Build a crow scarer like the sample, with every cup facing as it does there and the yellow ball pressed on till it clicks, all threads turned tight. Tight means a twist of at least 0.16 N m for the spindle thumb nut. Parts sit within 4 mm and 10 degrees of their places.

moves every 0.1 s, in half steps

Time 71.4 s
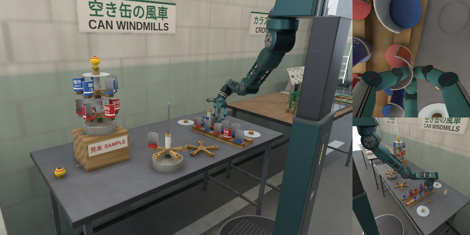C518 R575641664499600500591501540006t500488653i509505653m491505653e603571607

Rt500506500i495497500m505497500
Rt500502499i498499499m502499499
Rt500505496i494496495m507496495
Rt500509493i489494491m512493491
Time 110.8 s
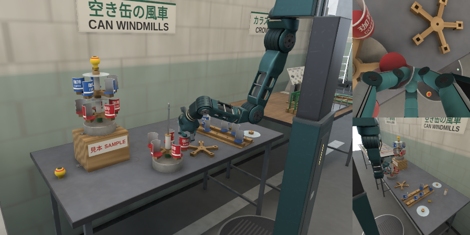C518 R518625544511589544597501474000t500490652i505503652m495503651e588589539

Rt500503498i499498498m501498499
Rt500499500i501500500m499500500
Rt500499500i501501500m499501500
Rt500499500i502501500m498501500
Rt500498500i502501500m498501500
Rt500496499i503502499m497502499
Rm497502500
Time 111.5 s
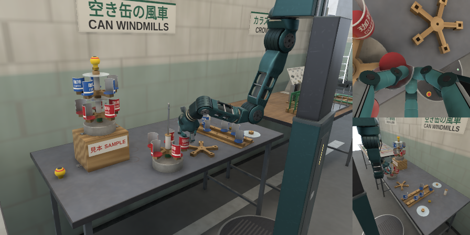C518 R518625544511589544597501474005t500486652i508505652m492504651e588589539

Rt500499500i504502500m496502500
Ri504502501m496502501
Rm496502501
Ri502501501
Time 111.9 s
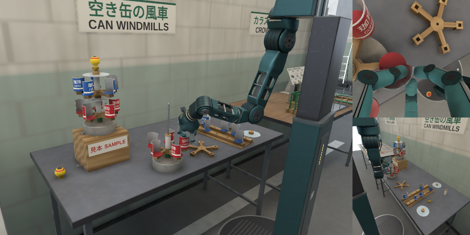C518 R518625544511589544597501474012t500485652i512507652m488507652e588589539

Ri502501501m498501501
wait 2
R500478500
R500458500
R500450500
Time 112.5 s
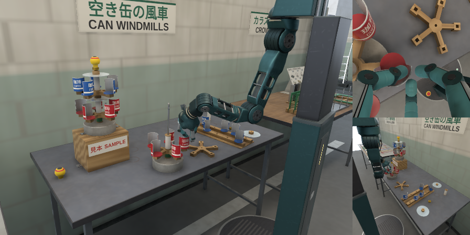C518 R518622544511589544597501474014t500485652i514508653m486508652e587588539

R500456500
R500472500
hold
hold
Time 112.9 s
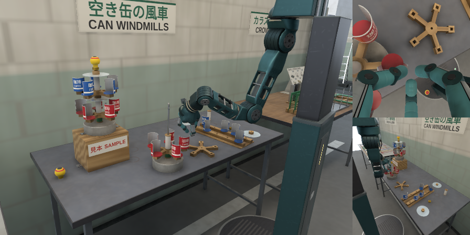C518 R518615544511589544597501474014t500485652i514508653m486508652e585588538

hold
Rt500496499i497498500m503498500
hold
Rt500495500
Rt500493501i497498500m503498500
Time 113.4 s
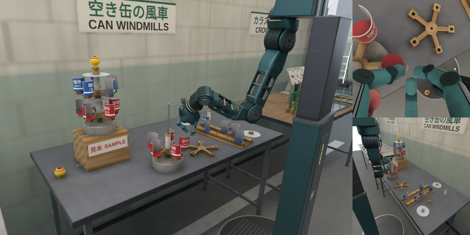C518 R518615544511589544597501474013t500480651i511506653m489506652e585588538

Rt500492501i497498500m503498500
Rt500492501i497498500m503498500
Rt500492501
Rt500492501
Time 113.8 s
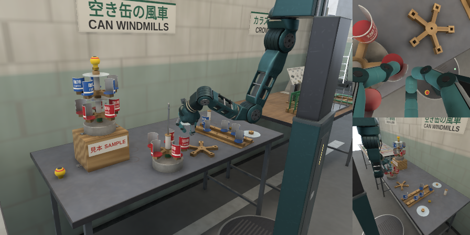C518 R518615544511589544597501474015t500470653i508505653m492505653e585588538

Rt500492501
Rt500492501
Rt500492500
Rt500492500
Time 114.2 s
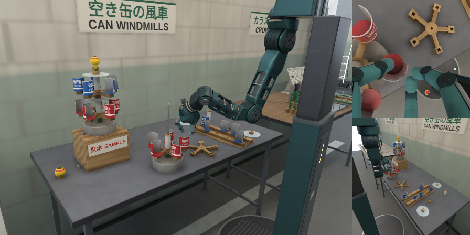C518 R518615544511589544597501474022t500461654i508505653m492505653e585588538

R502500504500502500500t500493500
R511500517500512498500t500492500
R524502535498524496500t500492500
R543504556498538494500t500493499
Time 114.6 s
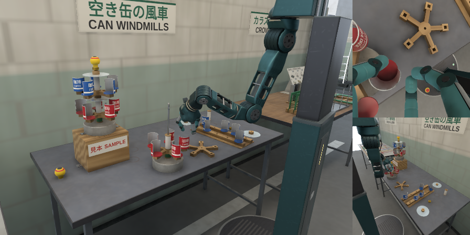C518 R522615549518589542593499463028t500451654i508505653m492505653e585588539

R558508575500550492500t500494499
R571508590502560492500
R577508598506564494500
R583508600510566495500
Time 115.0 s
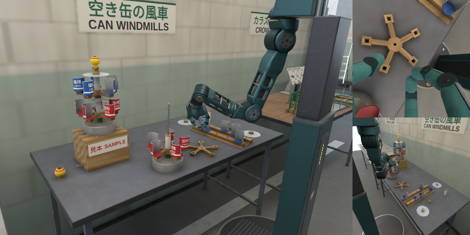C518 R537617568538587531568496427031t500447653i508505653m492505653e588589545

R585508600514568495500
R587508597518568497500
R589510597520566501500
R591510595524566503500
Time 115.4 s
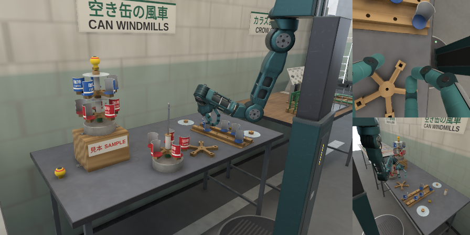C518 R554618585550585520531504405031t500446653i508505653m492505653e593591552

R591508593528566505500
R593508589532564506500
R593510587536562508500
R593510585538562508500
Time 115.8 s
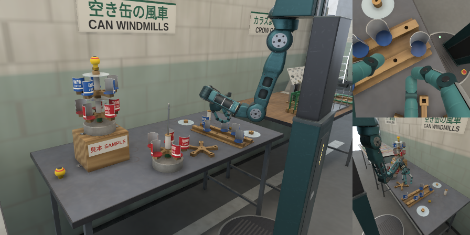C518 R576620606553584513477528407031t500446653i508505653m492505653e599592555

R593512585541560512500
R595516585545556514500
R597520583547554518500
R597524583547552522500
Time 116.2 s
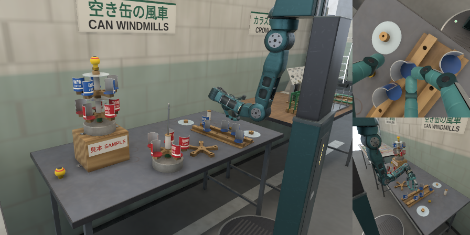C518 R596624624548586517438547437031t500446653i508505653m492505653e604592558

R594532581546548528500
R588546577544544534500
R578556572542542540500
R565558563541540546500
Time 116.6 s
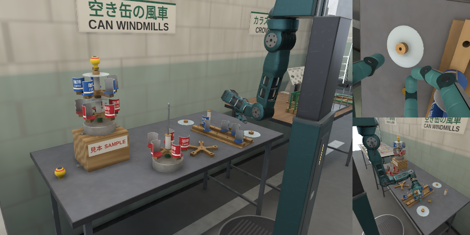C518 R613634640533590530412540476031t500446653i508505653m492505653e608593559

R553554555537536550500
R542542544535536552500
R532526536531534550500
R521512525522526537500
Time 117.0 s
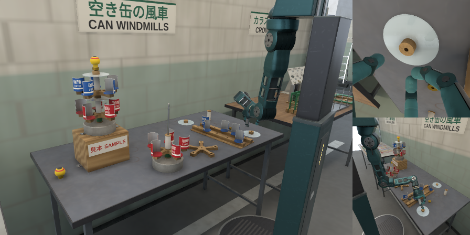C518 R621642649509589545400508506031t500446653i508505653m492505653e611593559

R511504515513514523500
R502500506507506512500
hold
R500500500
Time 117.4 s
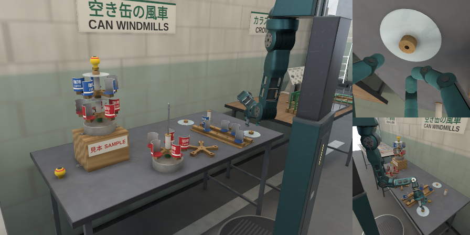C518 R622642650505587549401500511031t500446653i508505653m492505653e612593559

R500500500500500498500
hold
hold
R500520500
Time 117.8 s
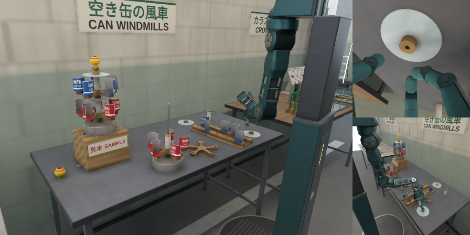C518 R622642650506587549401500511031t500446653i508505653m492505653e611593559

R502540500
R502550498
R502550500
R502540500
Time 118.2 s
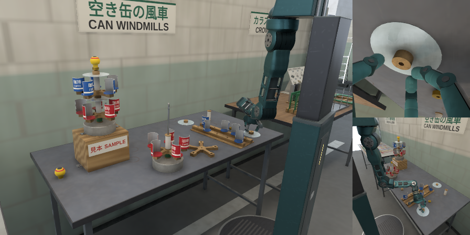C518 R622653650506587549401500511031t500446653i508505653m492505653e611593559

R502526500
R502512500
hold
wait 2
Rt500509500i497498497m504498497
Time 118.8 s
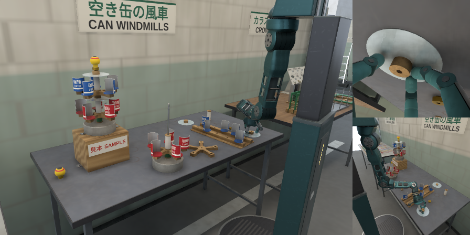C518 R623655650506587549401500511031t500447653i508505653m492505653e611593560

Rt500508501i497498498
Rt500507501i497498498
Rt500507500i497498498
Rt500507500
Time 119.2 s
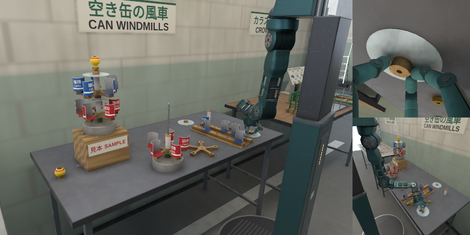C518 R623655650506587549401500511023t500457653i507504651m493504651e611593560

Rt500508500
Rt500507500
Rt500507500
Rt500507500i496498498m504498498
Ri494497497m505497498
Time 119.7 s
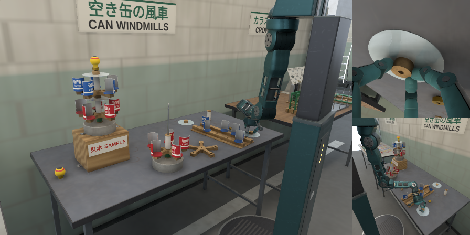C518 R623655650506587549401500511019t500461654i507504651m494504651e611593560

Ri494496496m505497497
Rm506497497
R500498500m506496496
R500478500i494496496
R498452498498500502500
